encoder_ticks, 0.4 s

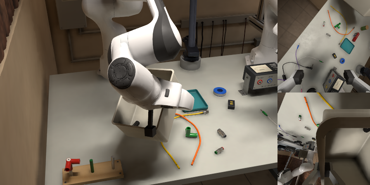R joints 10 34 -2 90 30 91 -159, 620 -179 205, -56 42 -72, -44 -88 -17, 3. L joints -87 59 104 139 -43 55 -176, 520 221 300, 5 -43 -90, -64 -70 30, 80. Camera 1402 -259 759, -84 0 -55, 1 100 -1
2156,2435,2026,3071,2392,3083,243,3,1054,2720,3228,3626,1562,2668,50,80

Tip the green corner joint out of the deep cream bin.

2174,2451,2021,3045,2359,3097,280,0,1054,2721,3228,3626,1562,2668,50,80
